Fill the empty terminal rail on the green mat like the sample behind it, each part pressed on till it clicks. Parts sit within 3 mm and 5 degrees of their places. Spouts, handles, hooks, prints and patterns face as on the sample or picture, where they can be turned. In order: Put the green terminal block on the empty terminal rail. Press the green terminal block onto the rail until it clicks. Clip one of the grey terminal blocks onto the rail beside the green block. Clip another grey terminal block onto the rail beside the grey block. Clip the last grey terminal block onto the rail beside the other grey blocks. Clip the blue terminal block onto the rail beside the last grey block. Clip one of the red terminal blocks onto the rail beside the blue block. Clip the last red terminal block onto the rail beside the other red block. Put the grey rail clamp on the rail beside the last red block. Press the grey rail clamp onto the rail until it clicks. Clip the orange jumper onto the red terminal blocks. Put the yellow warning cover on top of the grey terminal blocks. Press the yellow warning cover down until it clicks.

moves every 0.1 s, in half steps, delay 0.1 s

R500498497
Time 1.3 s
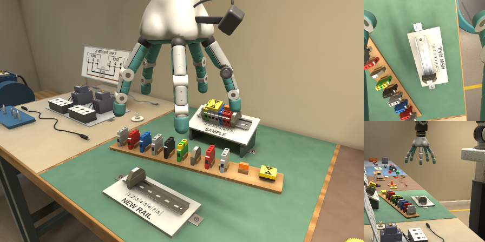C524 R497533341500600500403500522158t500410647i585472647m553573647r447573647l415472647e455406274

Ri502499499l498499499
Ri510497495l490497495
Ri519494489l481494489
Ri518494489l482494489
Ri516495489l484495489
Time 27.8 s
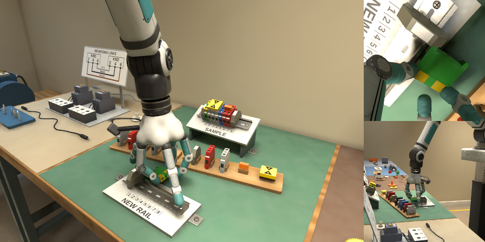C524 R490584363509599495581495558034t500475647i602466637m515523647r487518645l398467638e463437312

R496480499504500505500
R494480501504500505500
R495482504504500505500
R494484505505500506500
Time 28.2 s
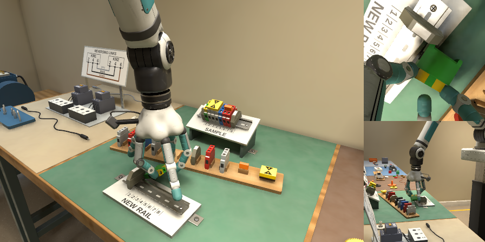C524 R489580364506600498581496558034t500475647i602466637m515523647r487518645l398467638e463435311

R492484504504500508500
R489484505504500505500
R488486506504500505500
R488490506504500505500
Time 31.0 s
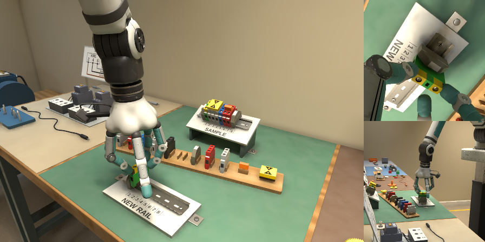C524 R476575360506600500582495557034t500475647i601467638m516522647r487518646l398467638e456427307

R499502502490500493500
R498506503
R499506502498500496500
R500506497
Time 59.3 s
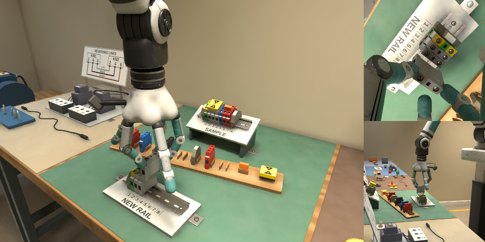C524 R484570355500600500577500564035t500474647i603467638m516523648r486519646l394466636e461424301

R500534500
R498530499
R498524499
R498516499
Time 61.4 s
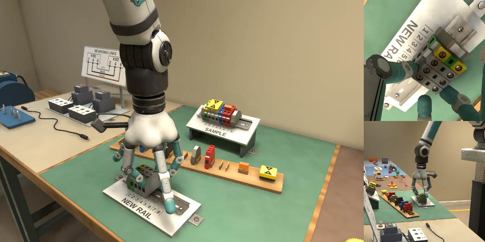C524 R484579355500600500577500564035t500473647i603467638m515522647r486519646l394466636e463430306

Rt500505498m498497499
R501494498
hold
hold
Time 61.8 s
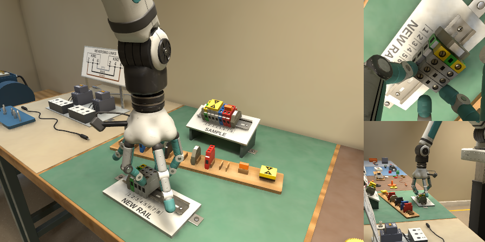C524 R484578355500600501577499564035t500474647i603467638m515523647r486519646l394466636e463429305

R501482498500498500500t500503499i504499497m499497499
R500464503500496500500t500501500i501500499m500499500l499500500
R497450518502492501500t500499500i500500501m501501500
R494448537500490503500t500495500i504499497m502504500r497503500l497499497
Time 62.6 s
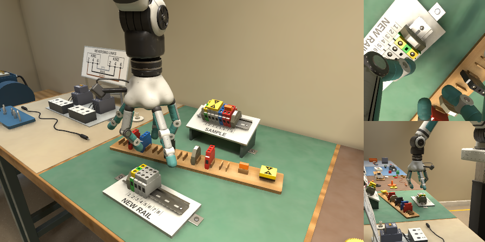C524 R481566375498600501570500572045t500469647i607465634m518525647r483524647l388464630e458429307

R481514597502490504500i506498494l499500499
R481520594503490502500i504499497
R485524580503490502500i504499496
R488524565503490502500i504499496l498499498
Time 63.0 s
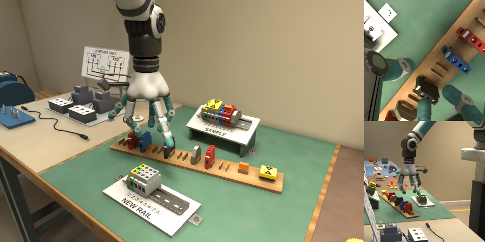C524 R476570395496600501564501577045t500469647i610464632m518525647r482524647l389464631e457442318

R492520546503492502500
R494514530l498499498
R498506513502498501500
hold
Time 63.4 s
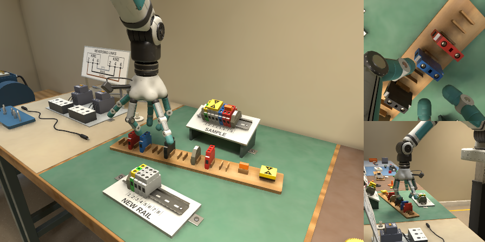C524 R475573402495600502561501579045t500469647i613463629m518525647r482524647l387463629e457449321

R501498498
hold
R501500498
R501512498
R500524500
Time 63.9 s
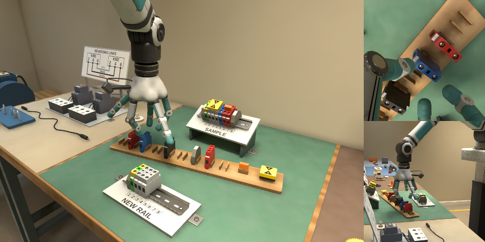C524 R475574403495600502561501579045t500469647i613463629m518525647r482524647l387463629e457450322

R498526499
R500522497
hold
hold
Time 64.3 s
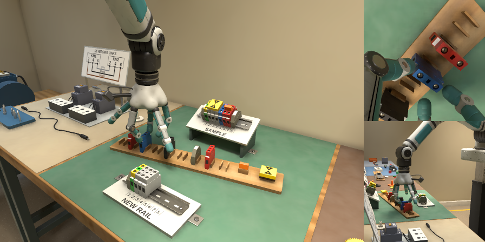C524 R475579403495600502561501579045t500469647i613463629m518525647r482524647l387463629e457454323

Rt500503500m499498500r501499500
Rt500506500m497495500r503496500
hold
Rt500503499i499500501m498498499r501498499l501500500
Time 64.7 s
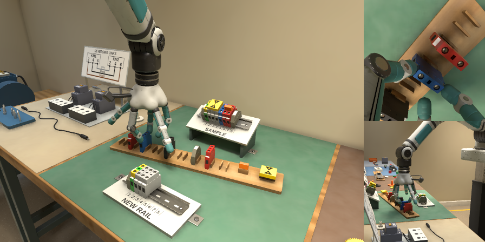C524 R475579403495600502561501579038t500473647i613463629m517523647r484522647l387463629e457454323

Rt500503498i496501504m498498498r501499499l502501502
R500492497500502500500t500505498i495502504m498496498r501498499l504501503
R501480496500504500500t500504499i495502505l506502505
R502464494500506500500i496501503l506502505
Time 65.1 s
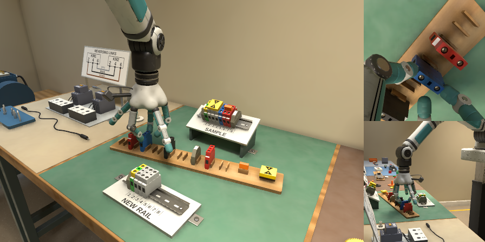C524 R475578403495600502562501578036t500475647i608465633m516523647r485520646l391465632e457452323

R504450488500506500500i496501503l505502504
R509444470500508500500i499500500
R515442447500508500500
R521454422500508500500
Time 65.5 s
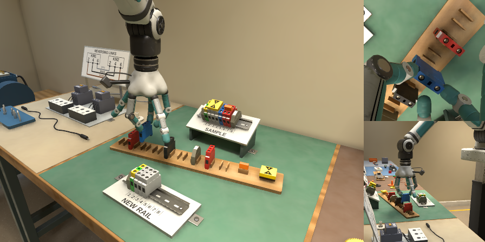C524 R476568398495600503566501575035t500475647i602466638m516523647r486519645l396466636e457445319

R526468404500508500500
R528482397499508502500
R529492396499508502500
R526500396497508500500
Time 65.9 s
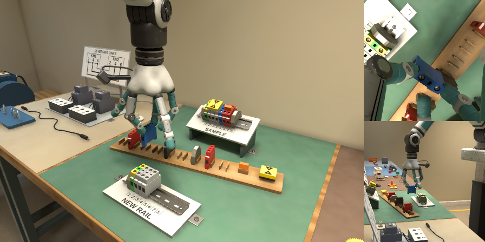C524 R481562378495600504570501571035t500475647i603466638m516523647r486519645l396466636e459430308

R524504400498508499500
R522508413500508500500
R519508428500508500500
R515506447498506499500
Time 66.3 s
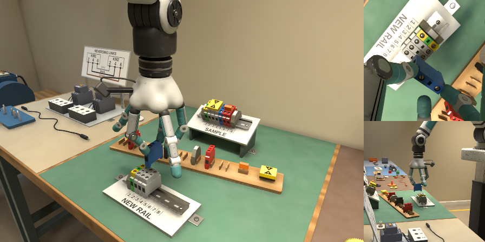C524 R486564359495600504574501567035t500475647i603466638m516523647r486519645l396466636e462422299

R510504465498504499500
R504502483
hold
R500498497
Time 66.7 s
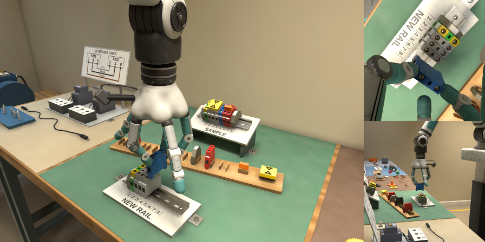C524 R488565353496600503576501565035t500475647i603466638m516523647r486519645l396466636e463420296

hold
R500498497
R498504496502502501500
R497512498502506501500
R497524498
R498534499
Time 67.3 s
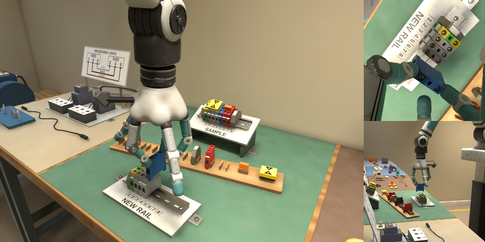C524 R488566352495600504577501563035t500475647i603466638m516523647r486519645l396466636e463421297

R498536499
R498534499
R498528499
R500522497
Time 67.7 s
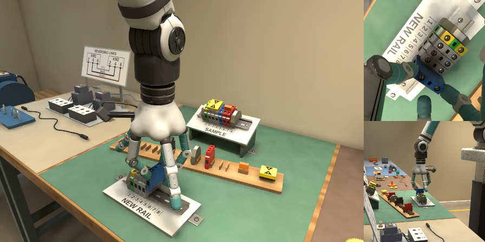C524 R487574353495600504578501563035t500475647i603466638m516523647r486519645l396466636e465425301

R501516498
R500512500
R500510500
R500512497
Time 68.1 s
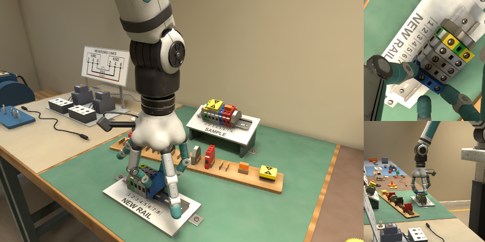C524 R487578353495600504578501563035t500475647i603466638m516523647r486519645l396466636e466428303

R500512497
R501516496
R501522496500500500500
R500526497
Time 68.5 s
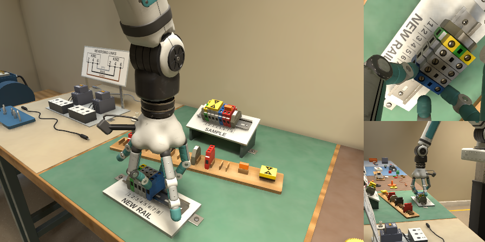C524 R487579353495600505578501563035t500475646i603466638m516523646r486519645l396466636e467429304

R500526497
R501528496
hold
R500526497
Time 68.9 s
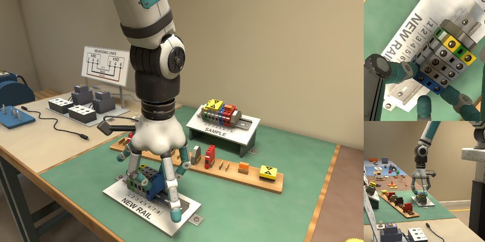C524 R487580353495600506578500563035t500474646i603466638m516522645r486519645l396466636e467430304

R500518497
R501508496
R500500497
R500494497
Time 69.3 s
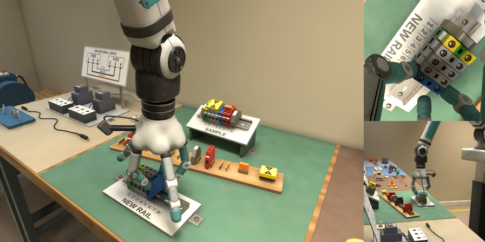C524 R487579353495600505578501563035t500474647i603466638m516522646r486519645l396466636e467429304

R500490497
R500490497
hold
hold
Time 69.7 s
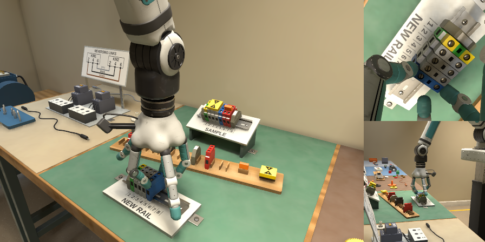C524 R487578353495600504578501563036t500474647i603466638m516522647r486519645l396466636e466428303

hold
R501482498500498500500t500502499i502499498m499498499
R500464500500496500500t500499500i501500500m500499500
R495448514500494500500m501501500r500501500
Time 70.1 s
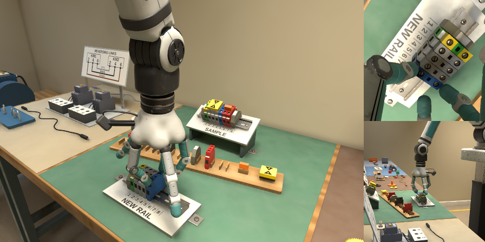C524 R487576353496600504577501564034t500475647i602466638m516521646r486519645l396466636e466427303

R487442532500492500500t500495500i506498496m503504500r497504500l496499497
R476452559500490500500t500495500i508498494m503504500r496505501l494498495
R466468579500490500500i507498494m502502500l493498495
R465486592500492500500i505498495l495498496
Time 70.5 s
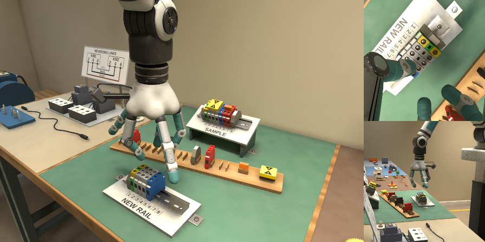C524 R483565362495600504573501568043t500470647i608465634m518525646r483523646l392465633e461423300

R463498594500492500500i504499496l497499497
R465508592500490500500r500501500
R466514591500490500500
R464520590502492501500
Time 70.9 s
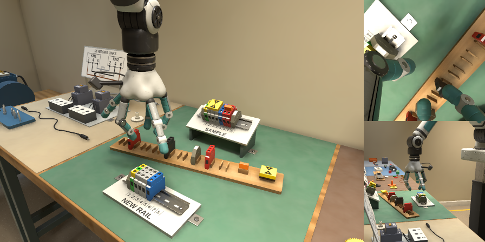C524 R474566386496600502567501574045t500469647i612464629m519525646r482525646l388464630e456434312

R466524586502492501500
R472524575502492501500
R476522562500490500500
R482516543
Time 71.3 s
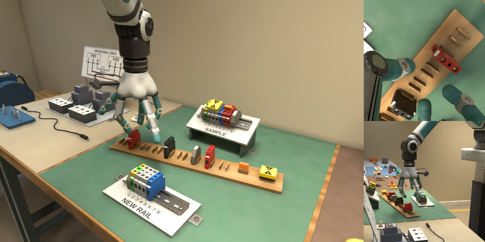C524 R468571401495600502564502577045t500469647i613464629m519525646r482525646l388464629e454444320

R489512526502496501500
R496504512
R500500503503498500500
hold
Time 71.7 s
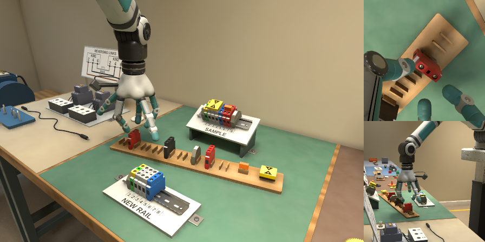C524 R466573407495600502561501579045t500469647i613464629m519525646r482525646l388464629e452451323

R502498497500500500500
hold
hold
hold
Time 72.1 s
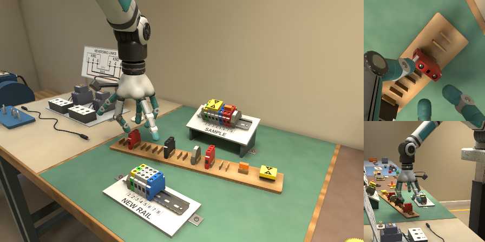C524 R466573407495600502561501579045t500469647i613464629m519525646r482525646l388464629e453452323

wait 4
R501512498
R501526498
R500528497
R501520498
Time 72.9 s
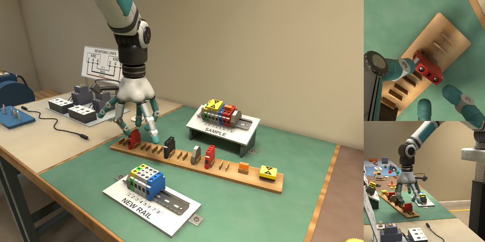C524 R466577407495600502561502579045t500469647i613464629m519525646r482525646l388464629e453454325

R501510498
hold
hold
Rt500504500m498498500r502498500
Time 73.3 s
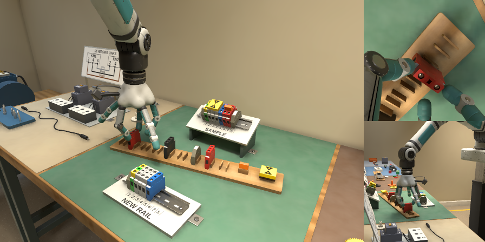C524 R466579407495600502561502579045t500469647i613464629m519525646r482525646l388464629e453455325

Rt500506500m497496500r502496500
Rr502496500
Rt500501499m499500500r499500500
Rt500503498i498500502m498498498r501500499l502500502
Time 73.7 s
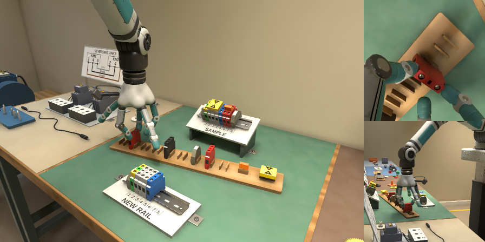C524 R466579407495600502561501579039t500473647i613464629m517523647r484522646l388464629e453455325

Ri496501504l503501503
R500494497t500503499i495501505m498497499r502498500l504501503
R500486497500502500500i495502504l505502504
R502472497500504500500i498501502l504501504
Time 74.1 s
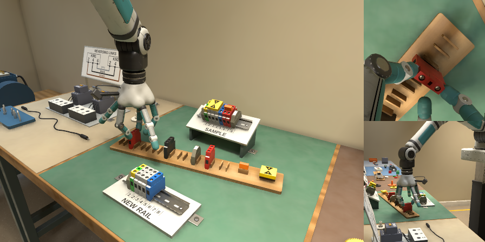C524 R466578407495600502561502579037t500474646i608465634m516523647r485521646l392465633e453455325

R503458495500506500500m499496499
R508446481500508500500l504501503
R516440463500508500500l500501500
R526444442500506500500
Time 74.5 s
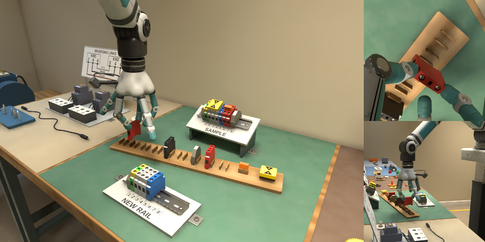C524 R467568403495600502565501576036t500474646i607465634m517523647r486520646l396466636e453445320

R535456422500506500500l501500500
R540470408500508500500
R543482403499508502500
R543492403499506502500
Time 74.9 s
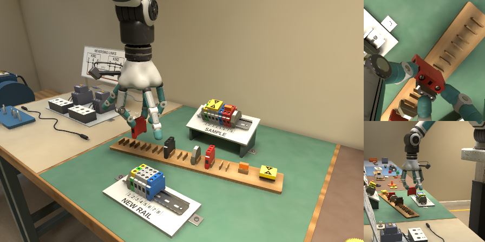C524 R475561385495600503569501572036t500474646i608465634m517523647r486520646l397466636e456431310

R543500403500506500500
R542506402498508499500
R541508404498508499500
R538508412500506500500
